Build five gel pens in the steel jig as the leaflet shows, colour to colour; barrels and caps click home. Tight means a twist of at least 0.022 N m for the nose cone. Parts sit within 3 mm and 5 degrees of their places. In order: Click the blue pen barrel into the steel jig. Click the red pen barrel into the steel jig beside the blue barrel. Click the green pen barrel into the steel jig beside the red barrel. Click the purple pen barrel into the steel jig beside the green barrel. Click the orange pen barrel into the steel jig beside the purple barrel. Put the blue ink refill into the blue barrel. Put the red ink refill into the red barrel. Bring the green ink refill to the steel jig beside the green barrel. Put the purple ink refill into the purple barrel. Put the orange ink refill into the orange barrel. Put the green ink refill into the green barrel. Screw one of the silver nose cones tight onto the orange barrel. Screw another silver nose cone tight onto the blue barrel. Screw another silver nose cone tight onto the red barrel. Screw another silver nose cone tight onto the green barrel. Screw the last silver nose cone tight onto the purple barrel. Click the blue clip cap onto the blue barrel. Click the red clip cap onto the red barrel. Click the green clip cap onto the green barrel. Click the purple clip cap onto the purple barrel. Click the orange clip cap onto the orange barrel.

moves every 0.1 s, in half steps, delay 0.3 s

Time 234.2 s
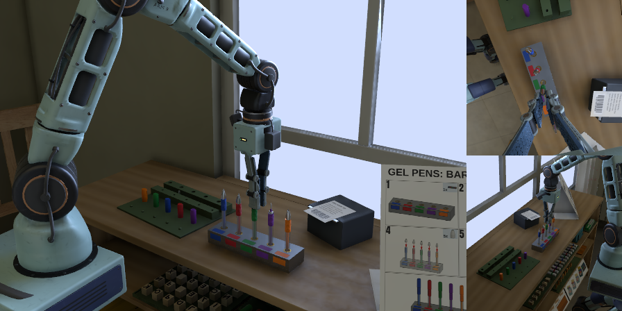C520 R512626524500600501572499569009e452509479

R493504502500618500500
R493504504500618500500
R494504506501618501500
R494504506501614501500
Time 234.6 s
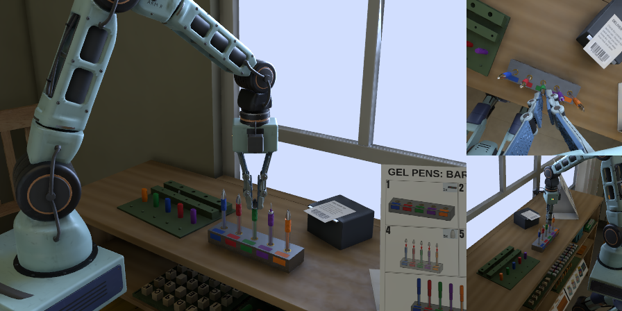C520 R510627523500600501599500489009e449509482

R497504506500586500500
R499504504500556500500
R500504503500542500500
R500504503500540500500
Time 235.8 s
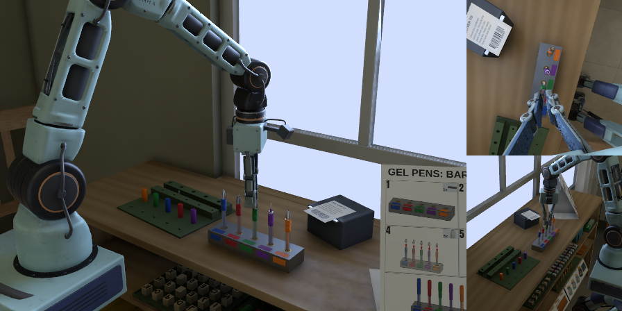C520 R508627526500600500471500404009e445509489

R507502504500616500500
R509502503501616499500
R508502500501616499500
R510502498501618499500
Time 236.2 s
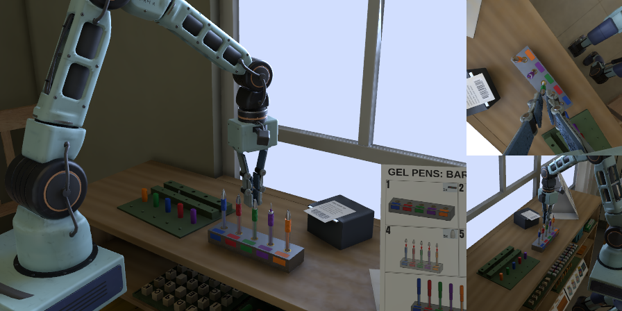C520 R510627527500600500408500461009e444510493

R508502497500618500500e496504516
R507500496500612500500
R504500496501588499500
R503502497501564499500e481510534
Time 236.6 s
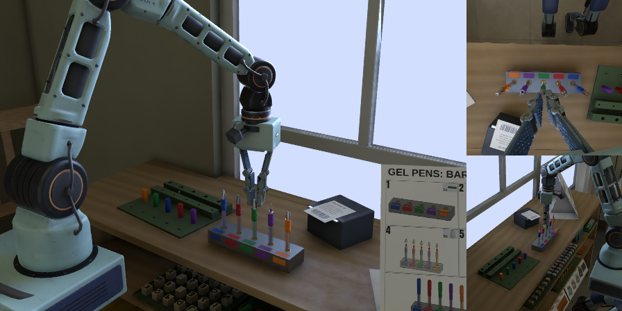C520 R511627527500600500411500546009e442511497

R501500499500538500500e477514544
hold
hold
R500500500501500499510
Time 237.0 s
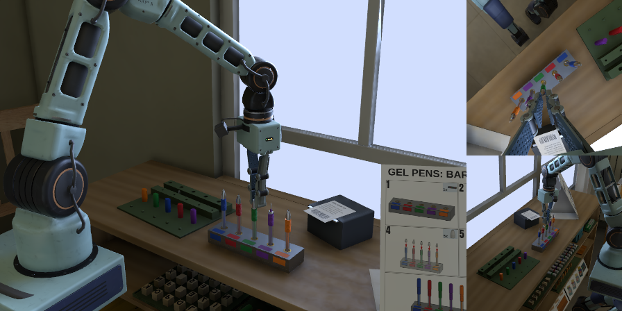C520 R512627526500600501459499591009e441512501

R500500500500500500509
R500500500500500500500
hold
R500500500
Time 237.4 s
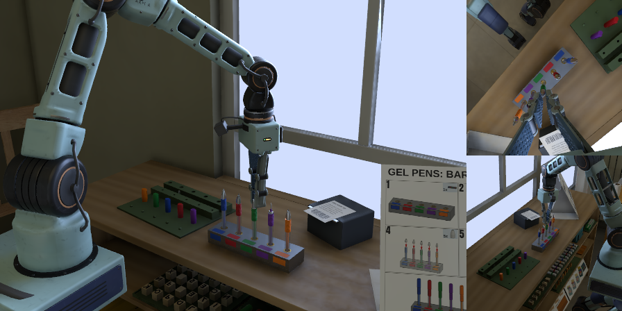C520 R512627526500600500465500594010e439513505

R500500500500484500500e495502509
R499500501500462500500
R496502504500432500500
R494500503499404499500
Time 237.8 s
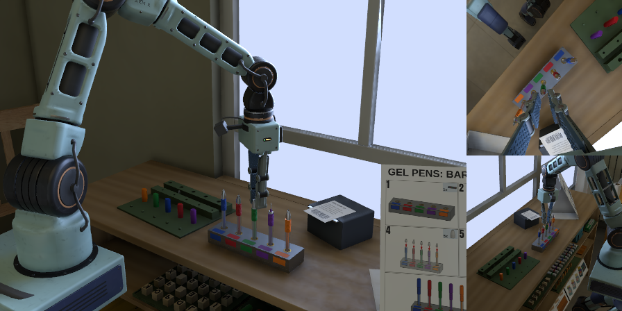C520 R512627526500600500465500594019e439513505

R493500502499388499500
R493500502500384500500
R494500500500384500500
R494498497500382500500
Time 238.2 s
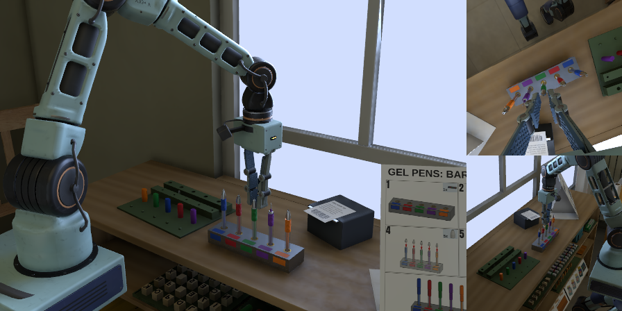C520 R512627526500600500426500567019e439512503

R494498497500384500500
R497500497500386500500
R498502496500384500500
R500500494500384500500
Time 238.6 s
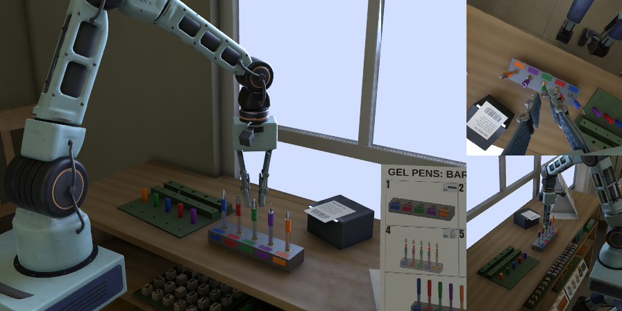C520 R510627526500600500401500485019e441510497

R500500494500384500500
R500500497499384499500
R503500500499382499500
R503500500500384500500
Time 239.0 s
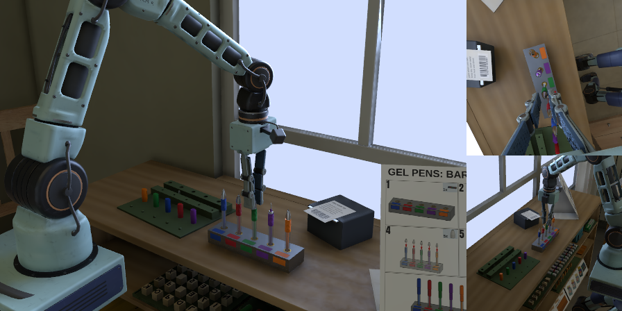C520 R510627526500600501448501415019e443509493

R503500500499384501500
R501500499500384500500
R500500500500384500500
R500500500499382499500
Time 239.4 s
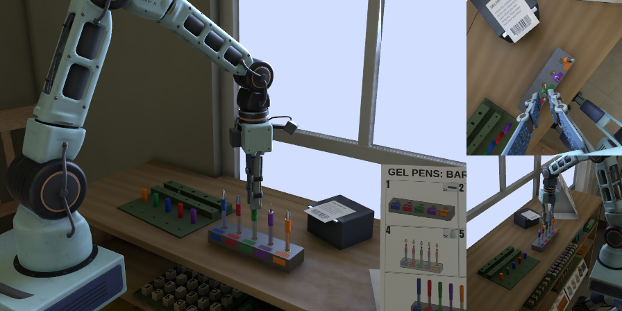C520 R510627525500600500531500405019e445509489

R500500500499384499500
R500500500500384500500
R500498500500382500500
R500500500500382500500
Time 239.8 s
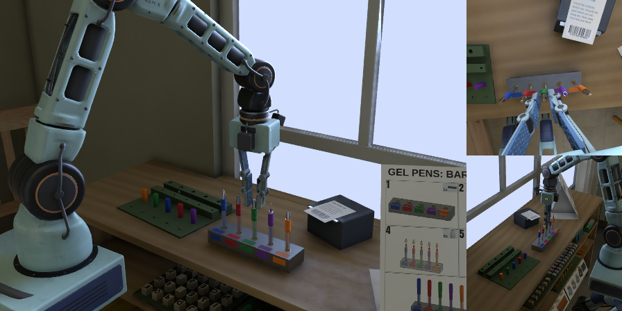C520 R510627525500600500593500463019e447509487

R500500500499386499500
R500500500499384499500
R500500500500384500500
R500500500500384500500
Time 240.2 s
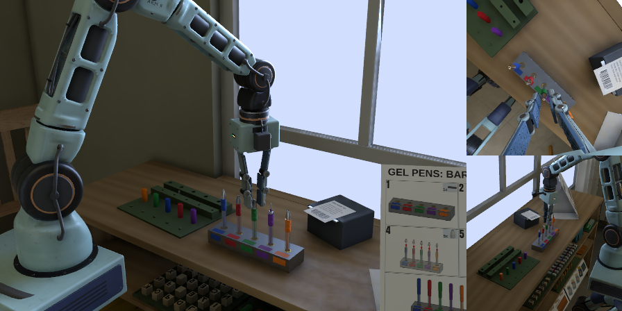C520 R510627525500600500588500548019e449509484

R500500500500382500500
R500500500500384500500
R500500500500406500500
R500500500499436499500
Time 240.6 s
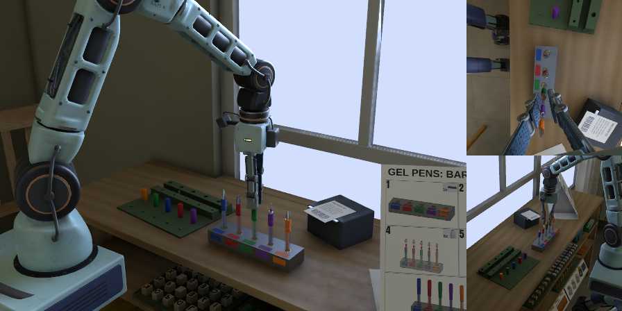C520 R510627525500600500521499598019e450509481

R497502500500456500500e511502486
R500502500500470500500e518504475
R501500499
hold
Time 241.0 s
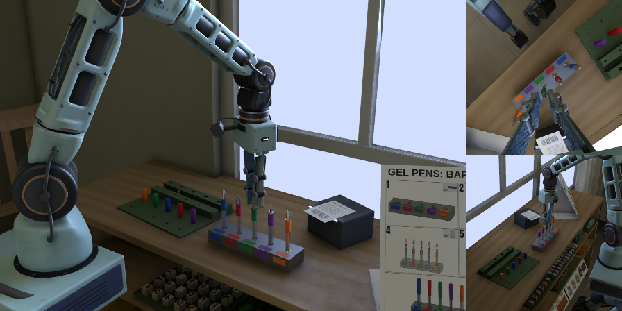C520 R510626525500600500453500588019e452509478

hold
hold
R500500500500500500481
hold
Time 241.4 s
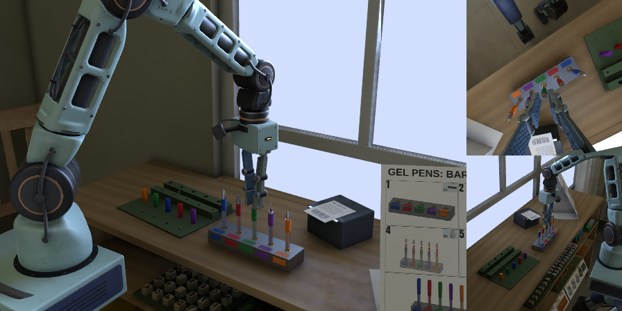C520 R510627525500600500442500581019e454510475

hold
hold
hold
hold
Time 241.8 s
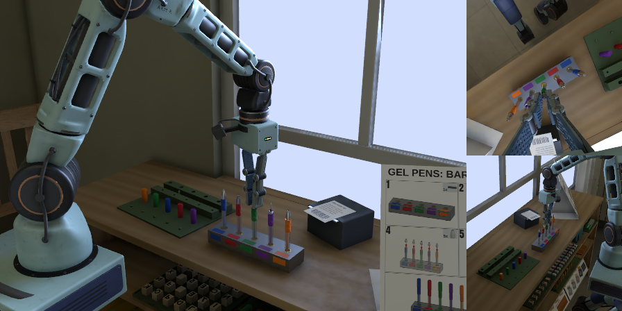C520 R510627525500600500442500581011e454510475

R500500500500510500500
R500500500500534500500
R500500500500562500500
R500500500500590500500
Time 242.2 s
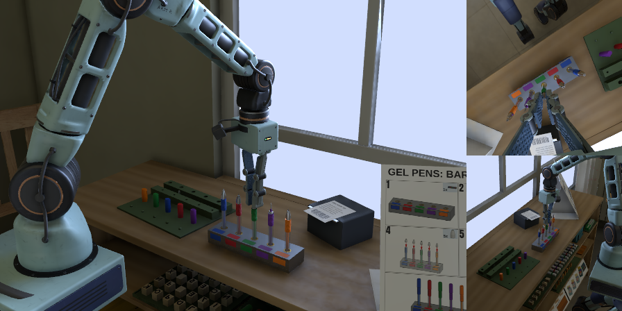C520 R510627525500600501442500582010e454510475

R500500500500608500500
R500500500500616500500
R500500500500602500500
R500500500500572500500
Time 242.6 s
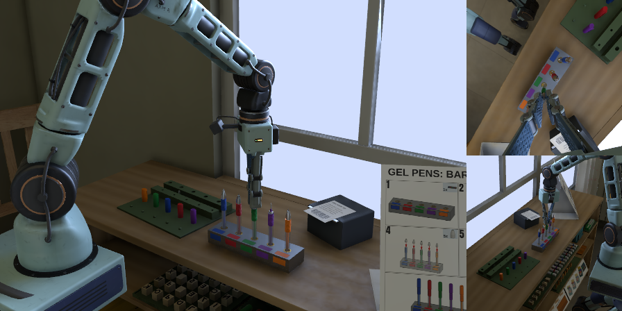C520 R510627525500600500493500600010e453509477

R500500500501548501500
R500500500501540501500
R500500500500538500500
R500500500500538500500
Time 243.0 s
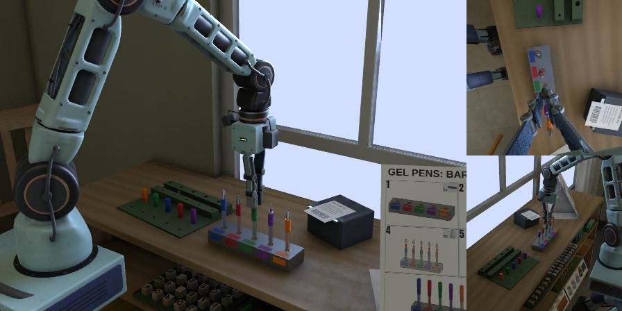C520 R510627525501600500555500583010e451509480

R500500500500552500500
R500500500500582500500
R500500500500606500500
R500500500501616501500
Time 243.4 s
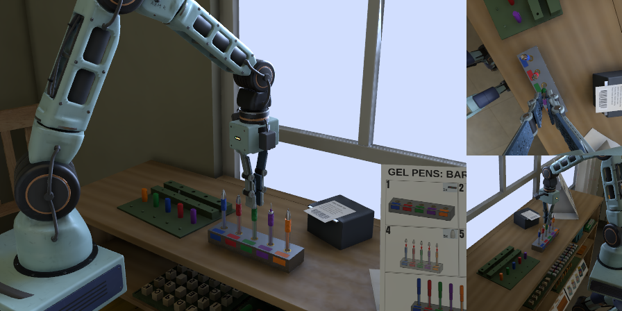C520 R510627525500600500578499563010e450509481

R501500501501602501500
R501500501500570500500
R500500500500548500500
R500500500500540500500
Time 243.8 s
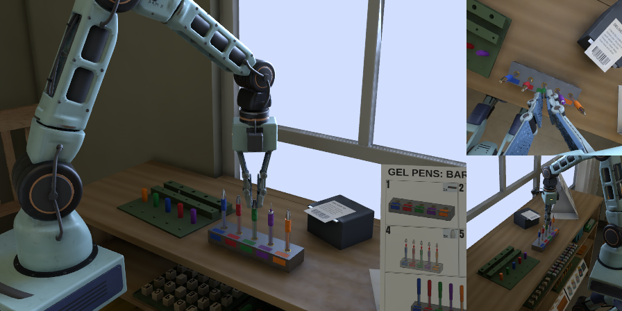C520 R510627525500600500600500491010e449509483

R500500500500538500500
R500500500501538499500
R500500500501554499500
R500500500500584500500
